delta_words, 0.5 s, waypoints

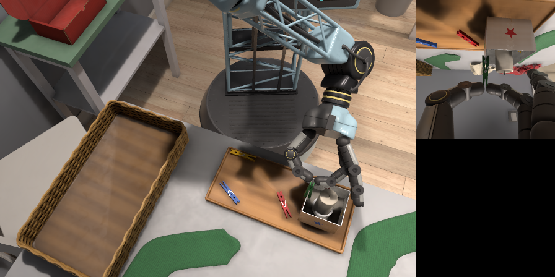R 172 748 302, -29 53 -80, 93 -4 -36, 2, tips 0 -14 158, 30 96 176, 0 11 160, -30 96 176. Camera 889, -7 87 49, 100 9 0

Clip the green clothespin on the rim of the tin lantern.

R down 10 tipaway 1 close 2t500507496i500500500m500490494r500500500
